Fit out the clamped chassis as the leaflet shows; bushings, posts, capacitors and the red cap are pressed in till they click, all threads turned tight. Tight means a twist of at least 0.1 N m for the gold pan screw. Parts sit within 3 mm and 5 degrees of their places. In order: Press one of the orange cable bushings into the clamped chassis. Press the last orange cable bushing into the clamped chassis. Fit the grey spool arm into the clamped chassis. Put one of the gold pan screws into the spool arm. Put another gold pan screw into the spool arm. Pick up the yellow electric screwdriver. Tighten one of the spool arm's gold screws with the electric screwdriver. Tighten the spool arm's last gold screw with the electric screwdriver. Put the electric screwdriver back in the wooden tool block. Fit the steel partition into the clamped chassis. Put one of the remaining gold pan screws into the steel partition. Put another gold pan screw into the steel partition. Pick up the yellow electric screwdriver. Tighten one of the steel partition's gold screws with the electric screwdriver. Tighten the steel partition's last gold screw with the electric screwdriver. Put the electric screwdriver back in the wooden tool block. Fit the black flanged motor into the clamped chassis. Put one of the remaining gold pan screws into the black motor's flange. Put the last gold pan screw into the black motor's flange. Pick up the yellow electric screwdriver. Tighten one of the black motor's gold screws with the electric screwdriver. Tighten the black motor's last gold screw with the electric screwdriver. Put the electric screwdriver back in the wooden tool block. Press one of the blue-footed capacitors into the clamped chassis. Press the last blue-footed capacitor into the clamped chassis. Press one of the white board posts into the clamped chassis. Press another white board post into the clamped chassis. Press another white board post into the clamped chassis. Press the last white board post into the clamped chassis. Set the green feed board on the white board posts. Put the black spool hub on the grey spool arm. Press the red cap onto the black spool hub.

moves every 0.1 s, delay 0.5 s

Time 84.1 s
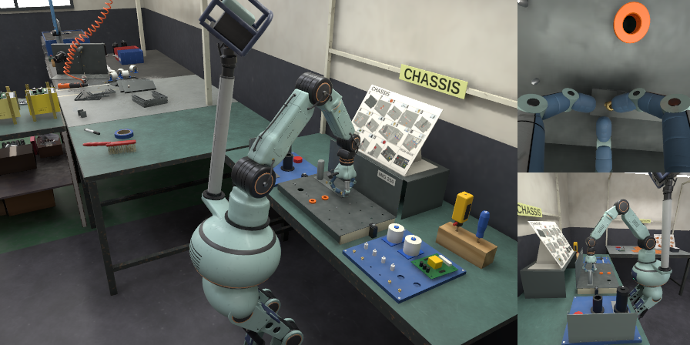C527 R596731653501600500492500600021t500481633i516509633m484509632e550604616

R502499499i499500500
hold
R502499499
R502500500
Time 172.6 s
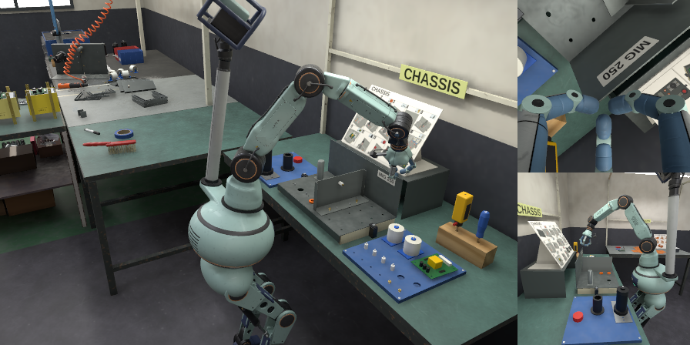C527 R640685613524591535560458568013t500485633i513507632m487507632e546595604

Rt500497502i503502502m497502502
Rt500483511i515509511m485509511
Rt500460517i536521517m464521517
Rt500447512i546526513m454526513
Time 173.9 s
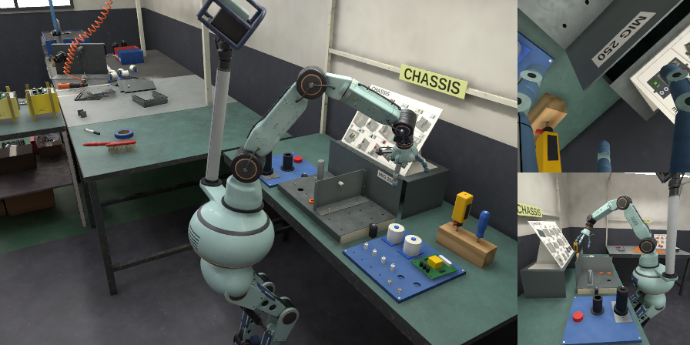C527 R643683612526590535560457567142t500419647i570540647m430540647e547595604

B491478500
B490473500
B489469500
B488467500
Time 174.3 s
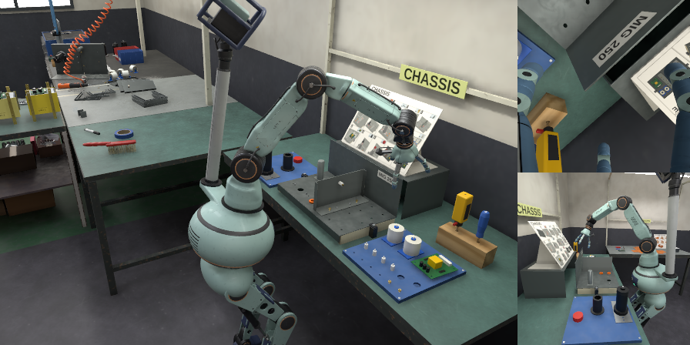C527 R643683611526590535560457567142t500418646i571541647m429541647e547595602

B486465500
B486465500
B487465500
B487466500
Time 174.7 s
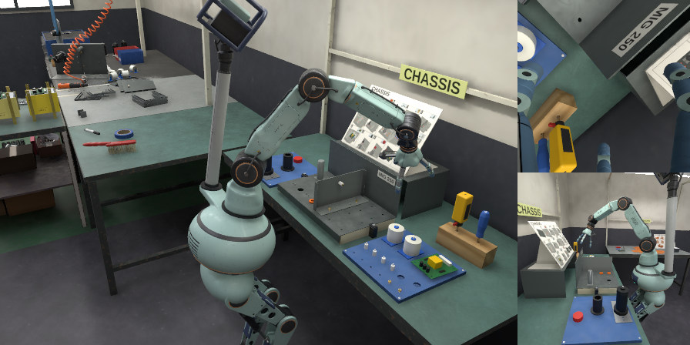C527 R644683598526590535560457567142t500418646i571541647m429541647e548595590

B488469500
B489472500
B491476500
B493480500
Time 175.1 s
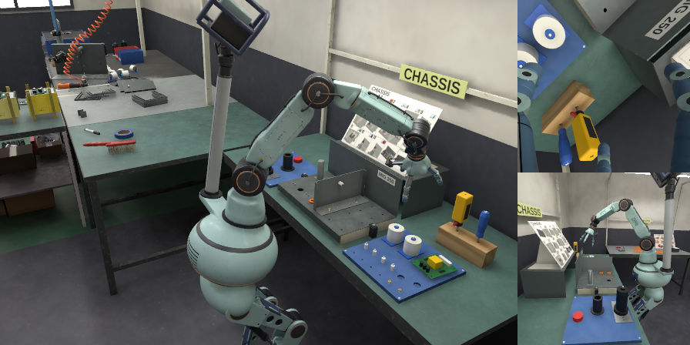C527 R646683582526590535560457567142t500418646i571541647m429541647e550595573

B495485501
B497492501
hold
hold
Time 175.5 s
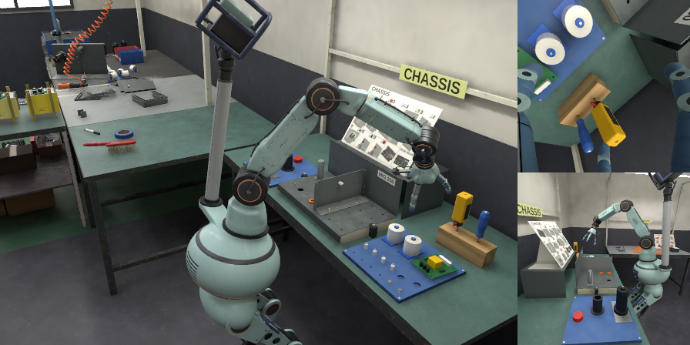C527 R647683569526590535560457567142t500418646i571541647m429541647e551595560

hold
hold
hold
hold
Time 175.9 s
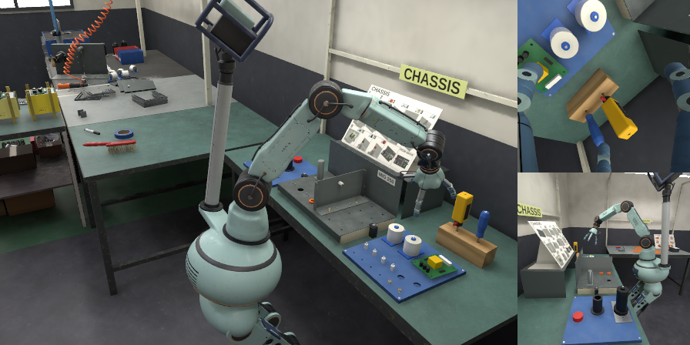C527 R648683564526590535560457567142t500418646i571541647m429541647e552595556

R503499501t500502500i498499500m502499500
R507498501500501500500t500513500i489494500m511494500
R513497502500504499500
R520495503501506498500t500511500i490494500m510494500
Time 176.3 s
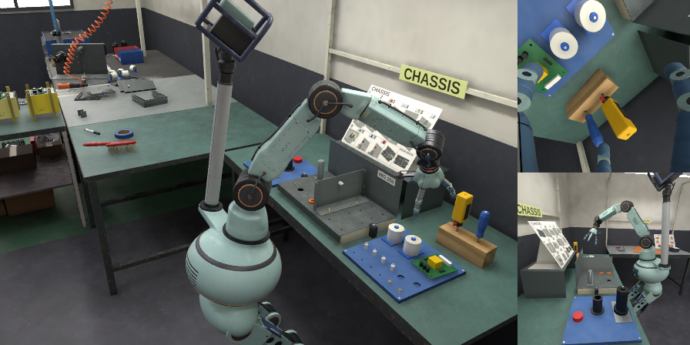C527 R648683564526590535560457567142t500418646i571541647m429541647e552595556

R526493504501508498500t500506500i491494500m509494500
R532491504501510497500t500505500i490494500m510494500
R536491505501511496500t500505500i490494500m510494500
R536492505501511496500t500506500i490495500m510495500
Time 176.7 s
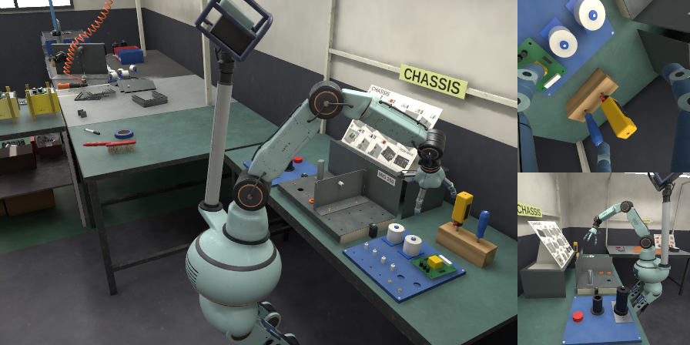C527 R651682565527590534562456565128t500428647i562536647m438536647e553596556

R534496506500510497500t500507500i490494500m510495500
R529501506500508497500t500508500i490494500m510494500
R521506506500505498500t500509500i490494500m510494500
R513510504t500509500i496498500m504497500
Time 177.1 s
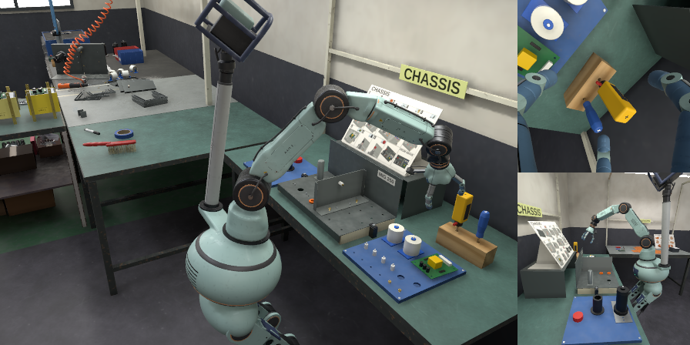C527 R664679566535588531568453556105t500436647i551529647m449529647e559601556

R508510503500501499500t500509500i496498500m504498500
R504507503t500510500
R501503502t500501499i495497499m505497499
Rt500503499i492495498m508495498
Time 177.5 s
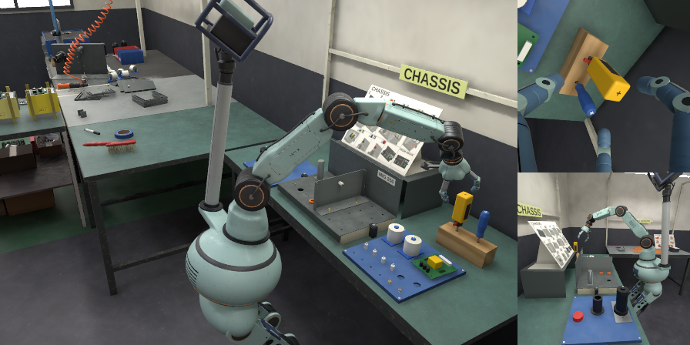C527 R677679569541587527573451547082t500445647i540523647m460523647e566608558

Rt500502500i498499500m502499500
Rt500507499i496498499m504498499
R500501500t500503501i504503501m496502501
R502505501t500501500
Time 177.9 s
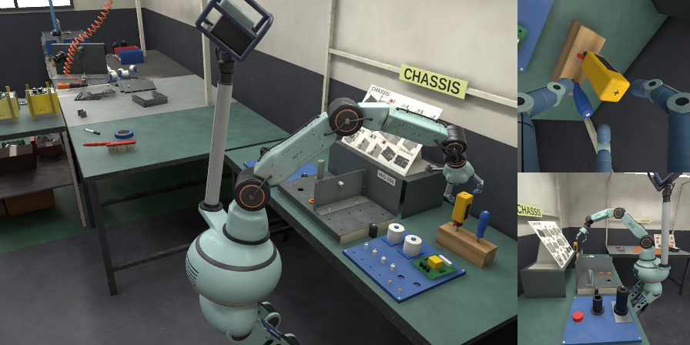C527 R679682570542587527573450546069t500456647i536521647m464521647e568610558

R504510503i504502501
R507517506500499499500m498501500
R509523508
R511525508
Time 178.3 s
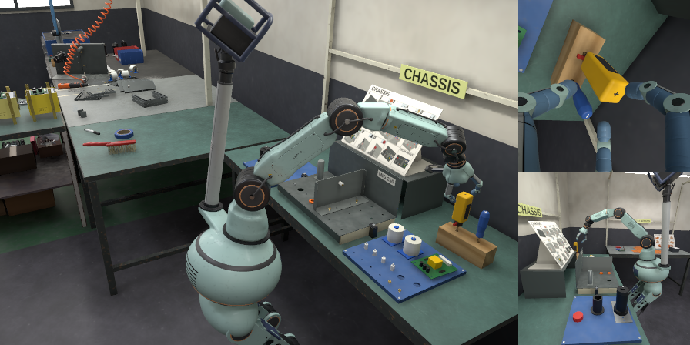C527 R679682570542587527573450546060t500460646i531518646m469518646e568610558

R512524507
R510519506
R506513504
R503506502
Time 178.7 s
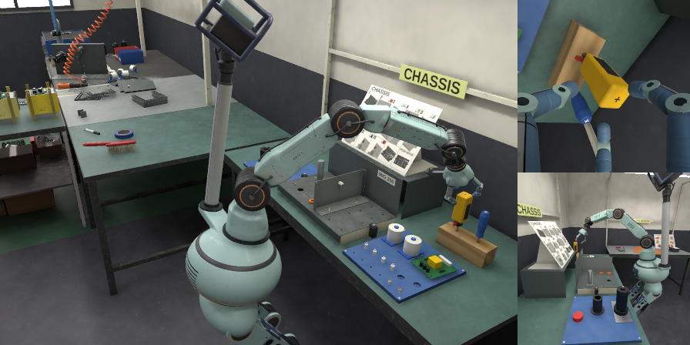C527 R682689572543586527572449547066t500459646i535520647m465520647e571614559

hold
hold
Rt500505500i495497500m504498500
hold
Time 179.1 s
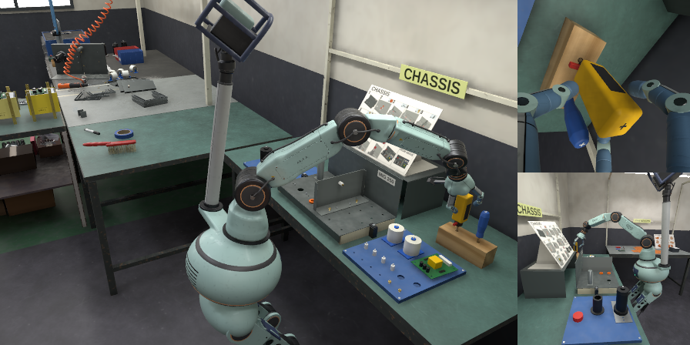C527 R686697575543586527572449547066t500459646i535520647m465520646e575620560

Rm504498500
Rt500505500i495497500m504498500
Ri495497500m504498500
Rt500504500i495497500m504498500
Rt500504500i495497500m504498500
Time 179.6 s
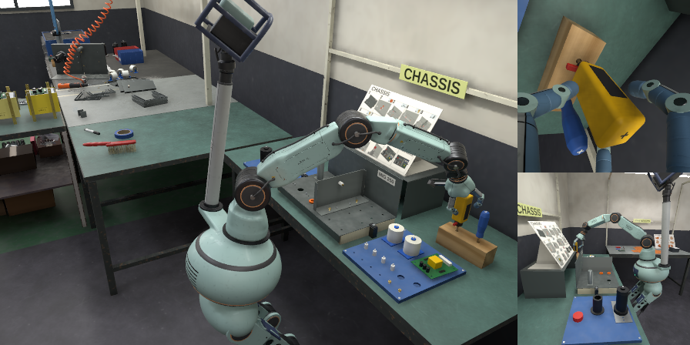C527 R686698575543586527572449547062t500461646i533519647m466519647e576620560

Rt500504500i500500499m501499500
Rt500502500i500500499
Rt500516494i478487490m521488491
Rt500531484i459477473m539478474
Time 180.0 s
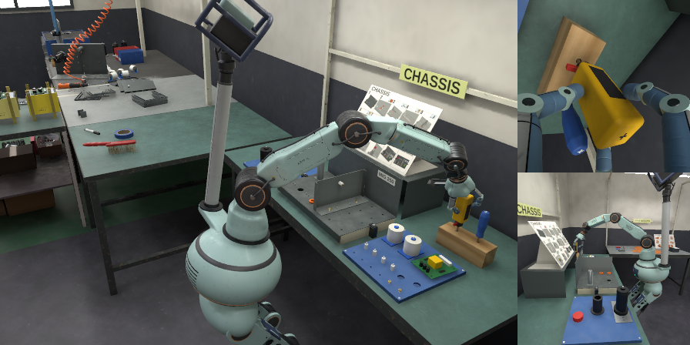C527 R686698575543586527572449547050t500467646i528516647m471517646e576620560

Rt500541474i451472456m548473458
Rt500539475i452474457
R500499500
Rt500537477m548476460
hold
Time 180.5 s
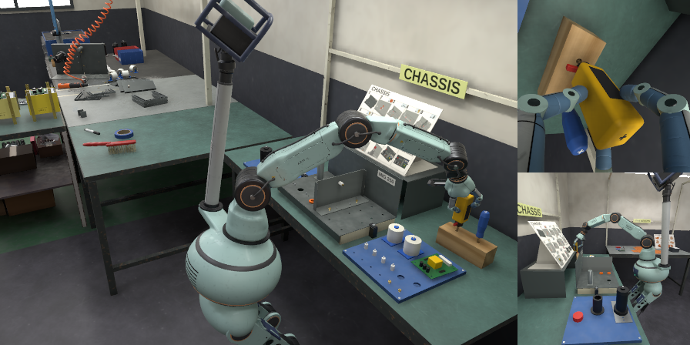C527 R686698575543586527572449547041t500472645i525513646m473514646e576620560

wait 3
R500498500
hold
R500498500
hold
hold
R500492500i452476457m548477459
R500485500
R500477500
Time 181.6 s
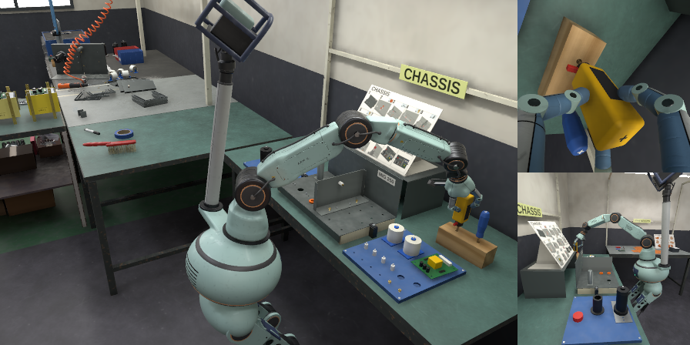C527 R686698575543586527572450547040t500473644i524513646m474514645e576620560

R499470500
R499466500
R499466500
R496470502500499500500
R490474504500497500500
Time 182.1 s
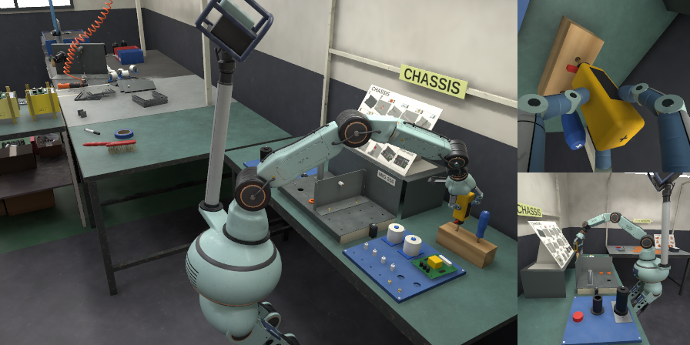C527 R686694575543586527572450547040t500474644i524513646m474514645e575619560

R477478509500493499500
R464482514501490500500t500536478m549477459
R455487518501489500500
R452493519500488500500
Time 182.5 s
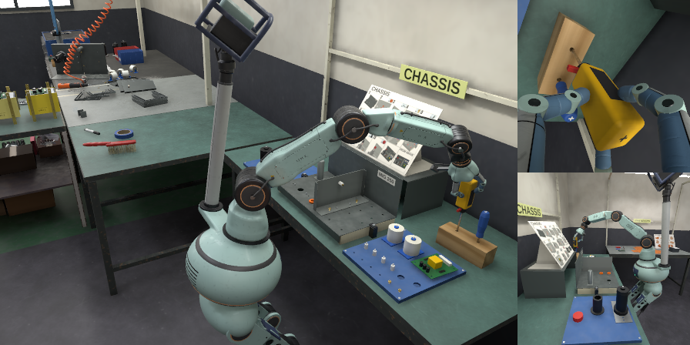C527 R685678575543586527572450547040t500474644i524513646m474514645e572615560

R452497519500488501500
R451498520500488501500
R451499520500487501500
R450499520500487501500
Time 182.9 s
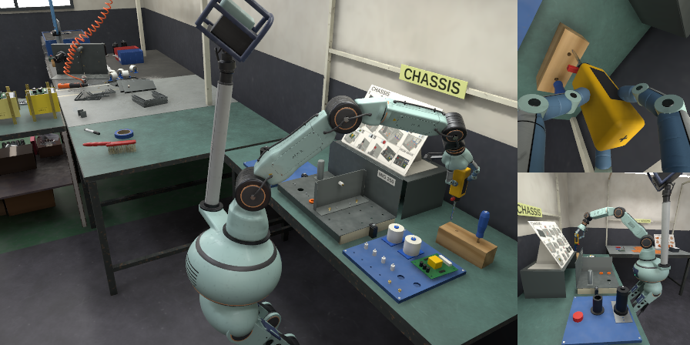C527 R672671581539586533565449556040t500474644i524513646m474514645e561603561

R450499520500488501500
R450499520500488501500t500535479i451476456m549477458
R451498520500488501500
R452498520500488501500
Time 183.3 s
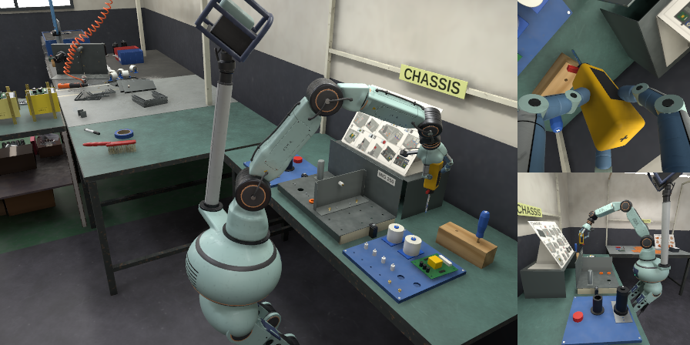C527 R653670589534586538555449566040t500474644i524513646m474514645e546592563

R452498520500488501500
R451497520500488501500
R451497520500488501500
R452498520500488501500
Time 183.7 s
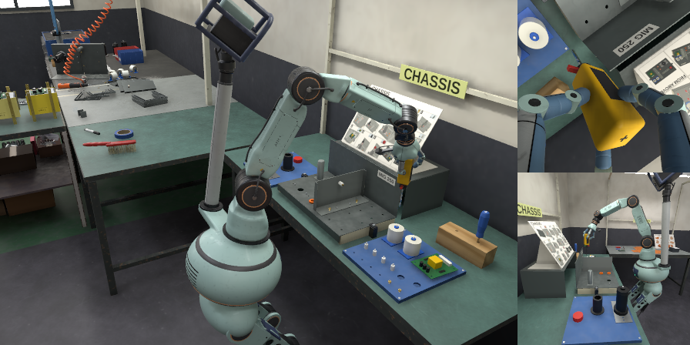C527 R631670598526586544543449575040t500474644i524513646m474514645e532585565

R452500520500487501500
R452502520500487500500t500534479i451476455m550477457
R454506520500487500500
R458511518500489501500
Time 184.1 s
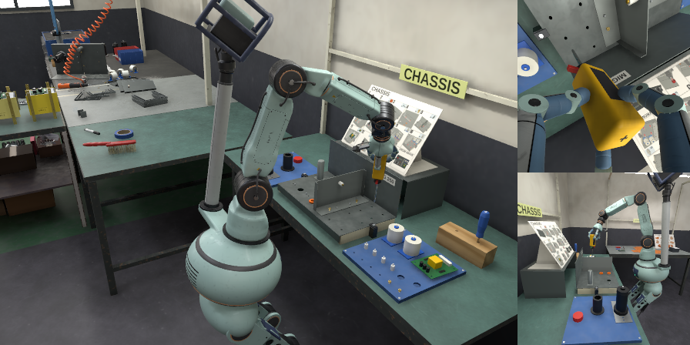C527 R610669607518586547529449581040t500474644i524513646m474514645e518580564

R469517513500491501500
R482520507500495501500
R492519503
R498514501500499500500
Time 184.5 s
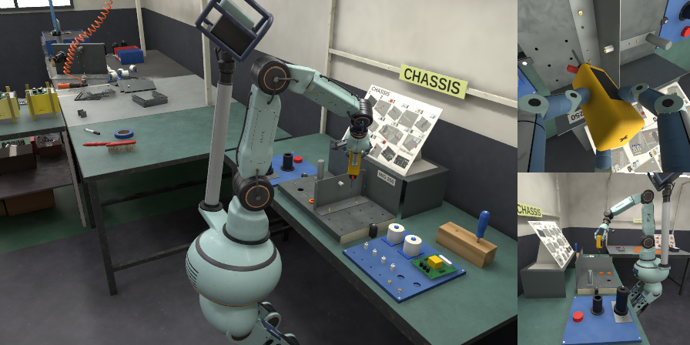C527 R589670615509586549514450585040t500474644i524513646m474514645e507578562

R500508500t500533480
hold
hold
hold
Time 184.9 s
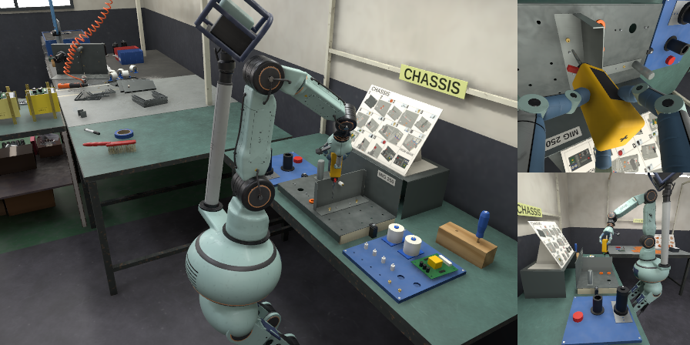C527 R577678620503587550505450587040t500474644i524513646m474514645e506578561

R499502499
R498505498499500500500t500533481i450476454m550478456
R498507498
R498507499499500500500
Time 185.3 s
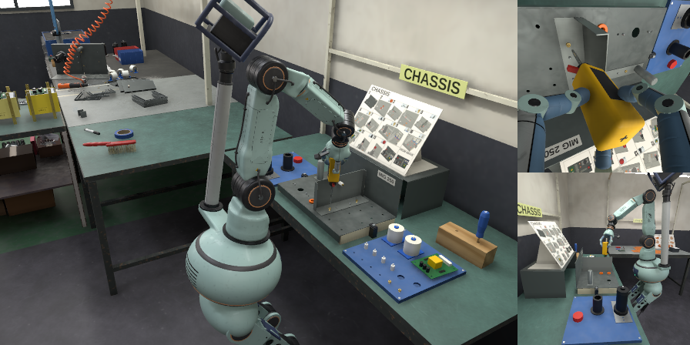C527 R577681621503587550504450587040t500474644i524513646m474514645e508579562

R499506499
R500504499
R500505499
R500506500
R500505500
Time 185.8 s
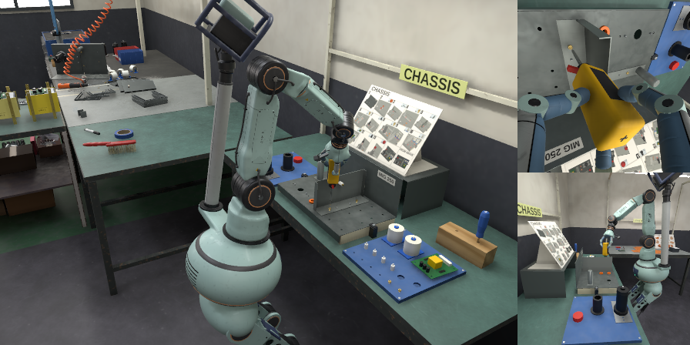C527 R576684620503587549504451587040t500474644i524513646m474515645e509579562

R500506500t500532482i451477457m550477456
hold
Rm549477458
R500506501
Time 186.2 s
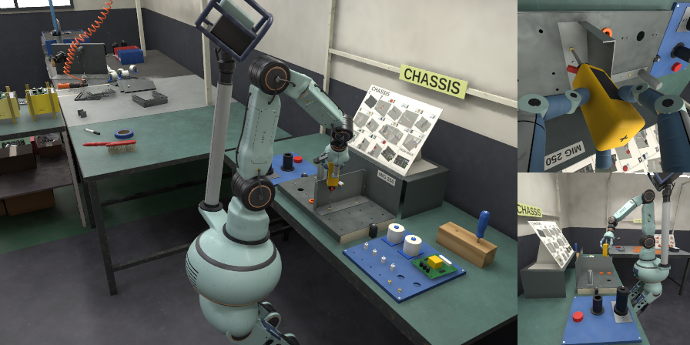C527 R576686620503587549504451587040t500474644i524513646m474515645e510579563

hold
hold
hold
Rt500529483i450477457m549476458
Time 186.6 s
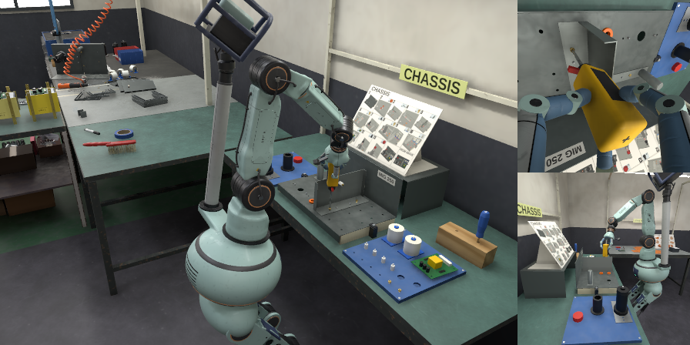C527 R576686620503587549504451587040t500476644i525515646m475517645e510579563

R499505500
hold
R500505501
R500505501
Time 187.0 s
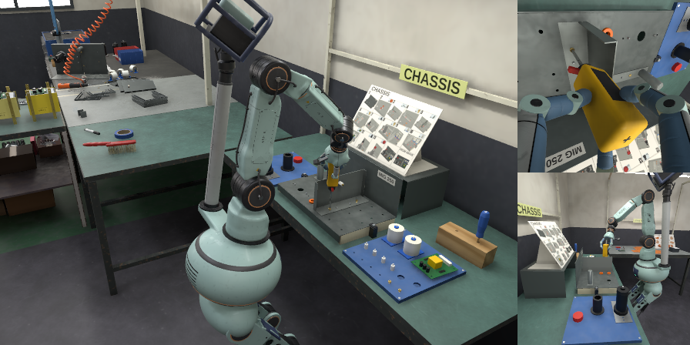C527 R576686620503587549504451587040t500476644i525515646m475517645e510579563

hold
R500505500
hold
hold
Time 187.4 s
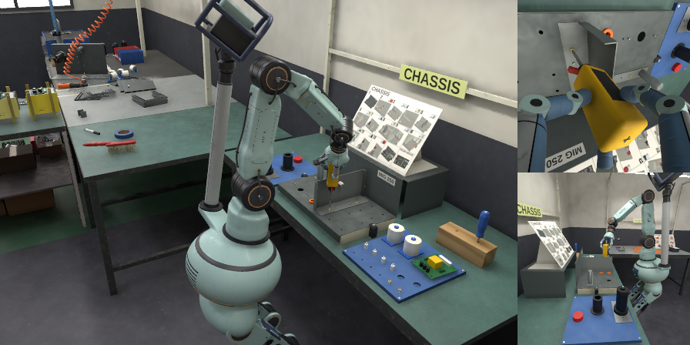C527 R576687620503587549504451587040t500476644i525515646m475517645e510579563

Rt500528484
R500505500
hold
hold
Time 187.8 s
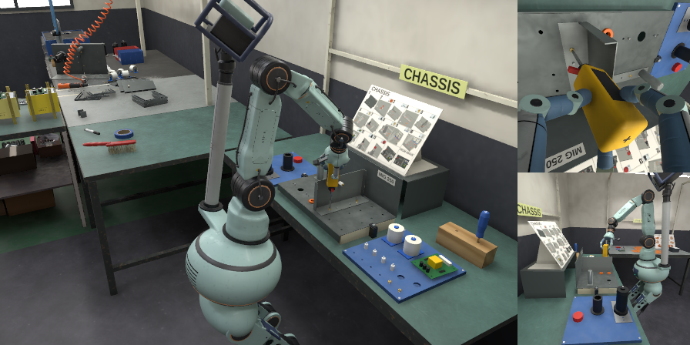C527 R576687620503587549504451587040t500476644i525515646m475517645e511579563

R500505501
Rt500528485i449478456
hold
R500505500
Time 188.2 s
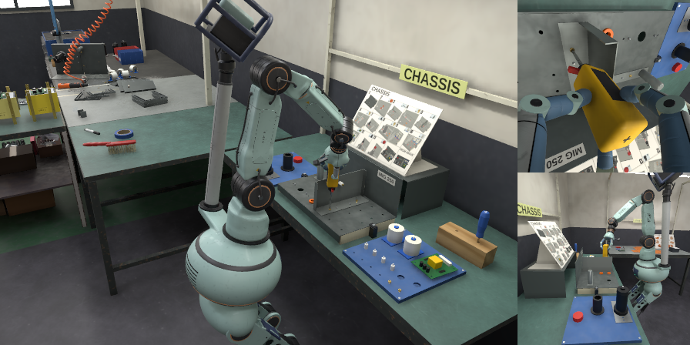C527 R576687620503587549504451587040t500476644i525515646m475517645e511579563

hold
hold
hold
R499501501
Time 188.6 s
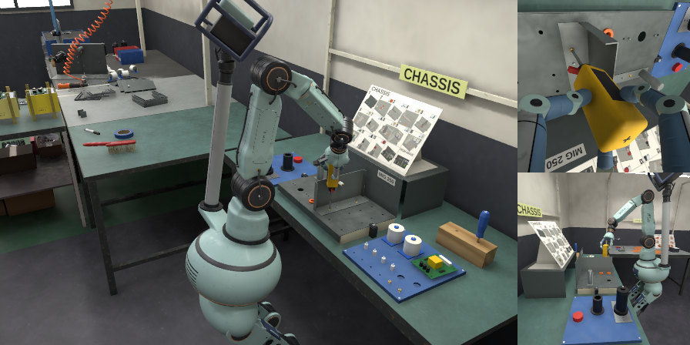C527 R576687620503587549504451587040t500476644i525515646m474517645e511579563

R499498501
R500497500
Rt500528485i449477454m550477456
hold
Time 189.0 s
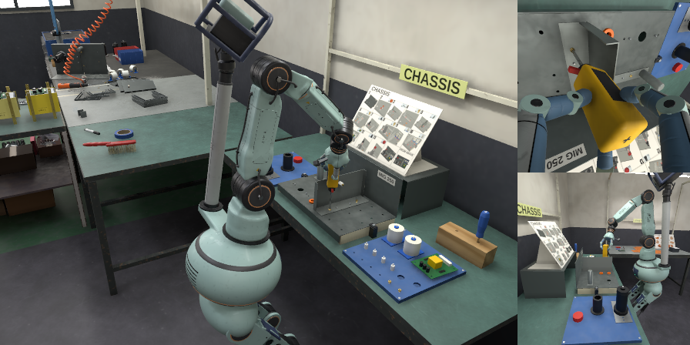C527 R576687620503587549504451587040t500476644i525516646m474517645e511579563

R500499500
hold
hold
R500500500
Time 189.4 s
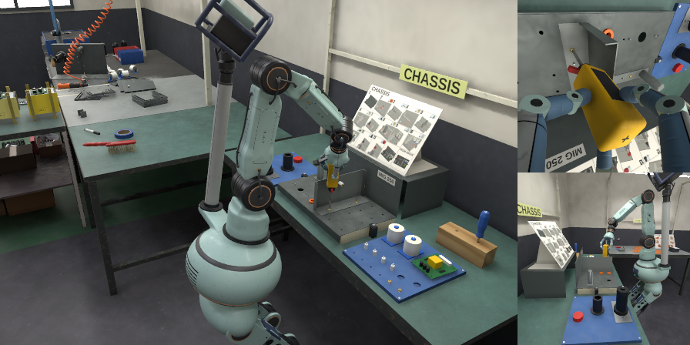C527 R576687620503587548504451587040t500475644i524515646m474516645e510579563

hold
R500500500
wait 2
R500502500t500527485i449478454
R500505500
hold
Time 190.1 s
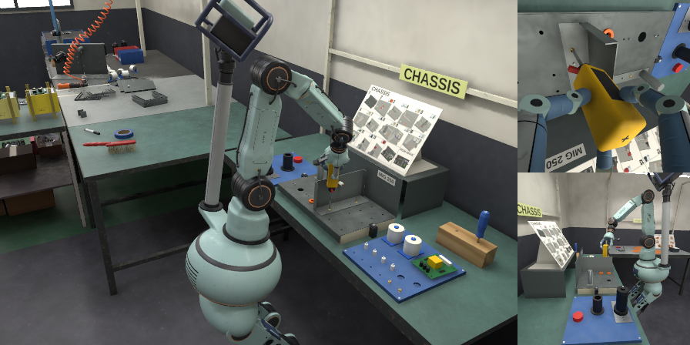C527 R576687620503587548504452587040t500475645i524515646m474516645e511579563

R499504500t500526486i449478456m550478457
hold
hold
R500505500
hold
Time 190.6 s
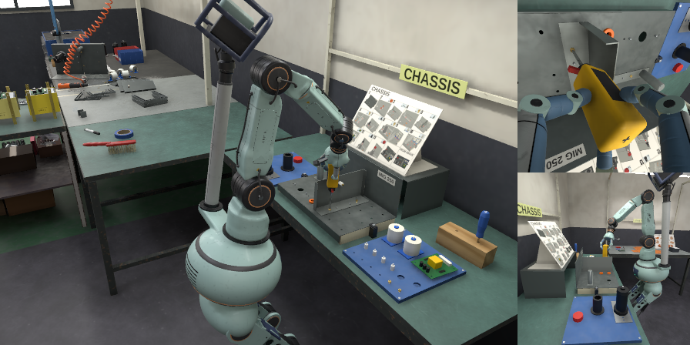C527 R576687620503587549504451587040t500476644i524516646m474516645e511579563

hold
hold
hold
hold
